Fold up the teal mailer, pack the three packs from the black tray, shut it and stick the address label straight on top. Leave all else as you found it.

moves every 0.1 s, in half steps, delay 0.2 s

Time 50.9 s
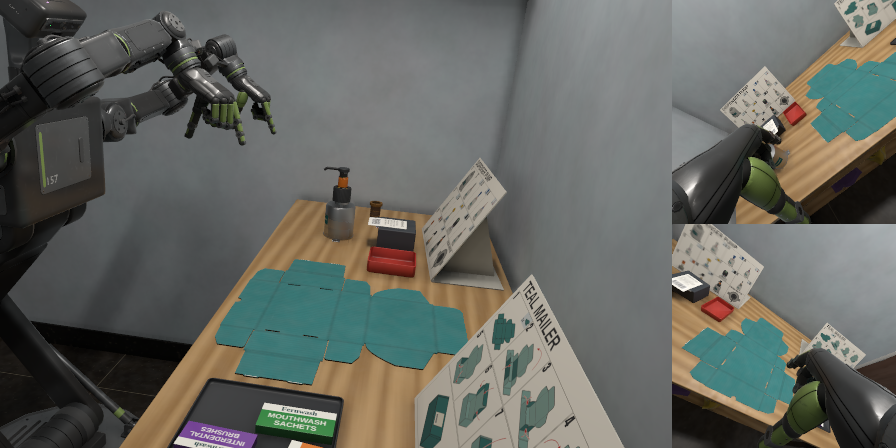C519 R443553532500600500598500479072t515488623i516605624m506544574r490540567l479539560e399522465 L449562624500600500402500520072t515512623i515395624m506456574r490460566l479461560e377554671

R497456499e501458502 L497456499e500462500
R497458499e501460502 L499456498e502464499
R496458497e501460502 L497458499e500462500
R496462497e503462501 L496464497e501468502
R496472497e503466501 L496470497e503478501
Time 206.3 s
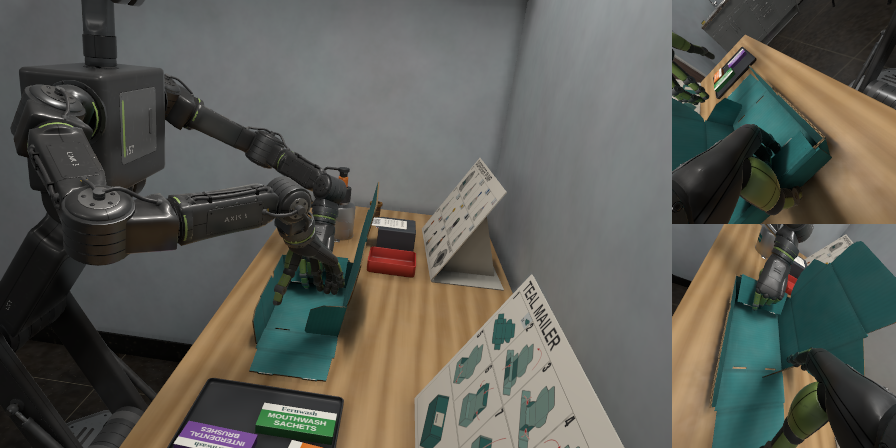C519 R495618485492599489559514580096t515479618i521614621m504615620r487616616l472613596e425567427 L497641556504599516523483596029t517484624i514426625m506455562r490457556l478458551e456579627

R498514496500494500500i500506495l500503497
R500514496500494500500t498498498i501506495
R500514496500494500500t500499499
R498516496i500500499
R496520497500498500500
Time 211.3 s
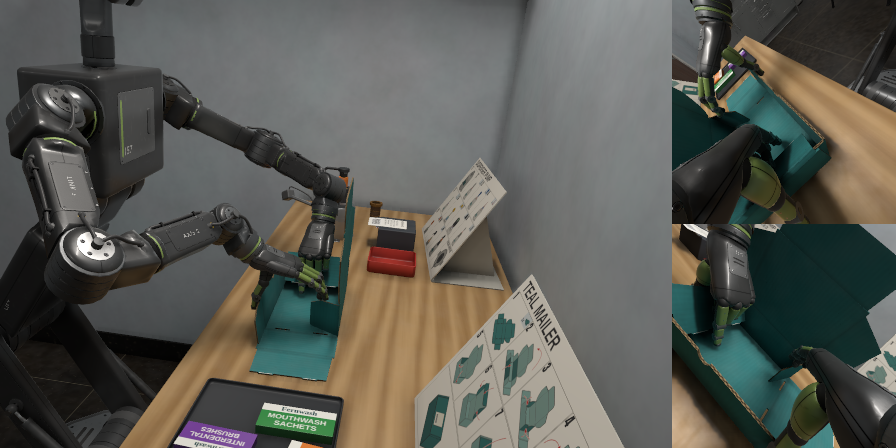C519 R488632505518598503596481521096t514476617i521619616m507614619r487620613l472616593e418586432 L497640556504599516524483596074t515515622i515396624m506456577r490459565l478460558e457579627

R496522493m496498502 L499508498
R496522493t500499500 Lt500496501l500501501
Rm495494503 Lm500500503
R496520493 L500506500m501500502
R496520493t499500500m495491503
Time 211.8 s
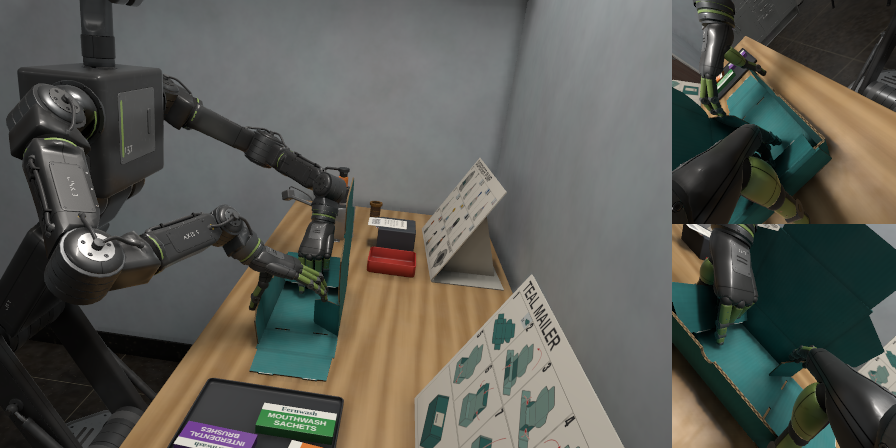C519 R487633506518598503596482521096t514474616i521619616m507622617r487620613l472616593e418586432 L497640556504599516524483596072t515513623i515396624m506456577r490460566l479461559e457579627

R496520493t499501500m495490504 Lm501502500
Rt500501500 Lt500496501m500502499
R498520492t501501500m496489504
Rt502501500 L500504500t500497500
Rm496488504 L499504503t500498500
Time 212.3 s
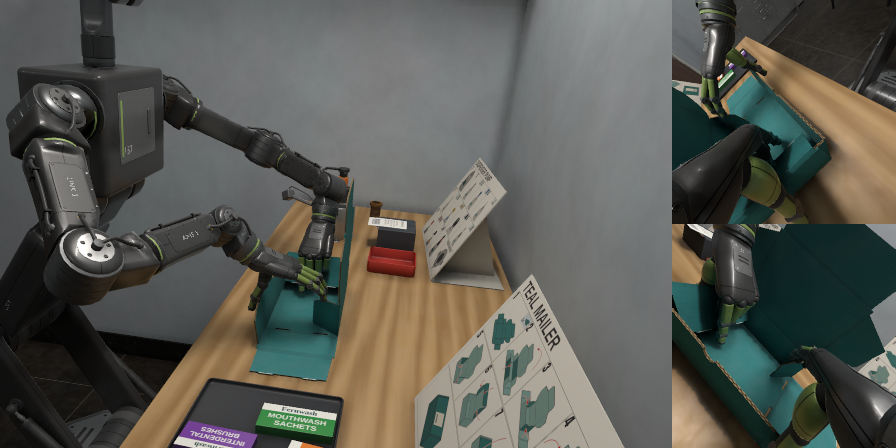C519 R487633506518598503596481521096t514474615i521619616m504622616r487620613l472616593e418586432 L497640556504599516524484596073t515514622i515396624m506455577r490460566l478461560e457579627

L500502504t500499500m500502498
L499500507t500501500m500503497
Rm498490505 L500498509t500501500m500503496
Rm499490505 L500494513500496500500
L500486518494490501500t500498501m500502497
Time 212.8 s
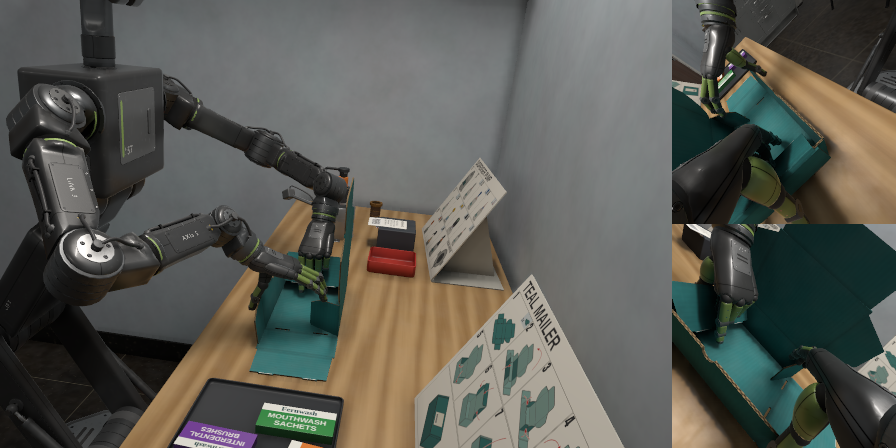C519 R487633506519598503596481521096t516474615i521619616m502619616r487620613l472616593e418586432 L497639557504599516524484596075t514516620i515396624m506456576r490460566l478461560e457578627

L500478521487484500500t501496502m500502498
Rm501499501 L496466522480478501500
Rm501502500r501494504 L495458525479476502500
Rm501504499r501493505 L495452521483480502500t500499501m500500501
Rm501504498r501491505 L497446515486484503500m500499501
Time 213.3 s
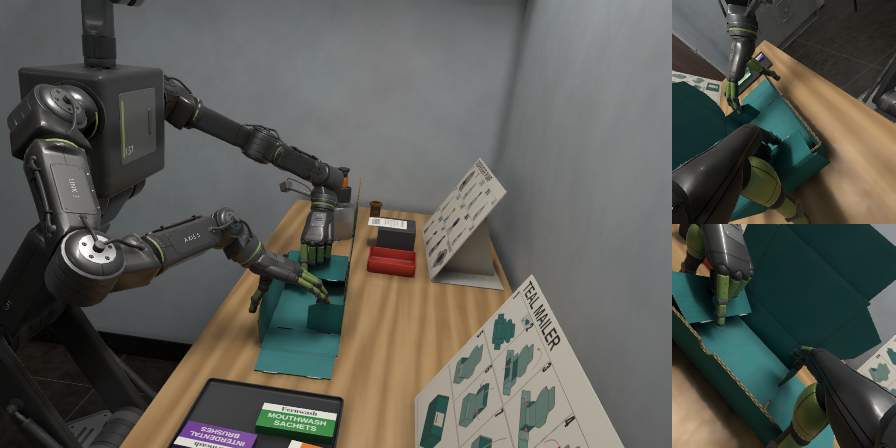C519 R487635505517599502597483520096t515475615i521619616m503612621r487625610l472616593e418587432 L496633562501600504509496600071t515513622i515395624m506458573r490460566l478461560e451578638

Rm500504498r501490506 L499438512489488501500m500498501e489474531
Rm500504498r501488506 L500434513489490501500
Rm500504498r501488506 L500432525488486502500m500499501
Rt500499500r500487506 L499432541487480505500
Rm500501499 L499430557484476508500
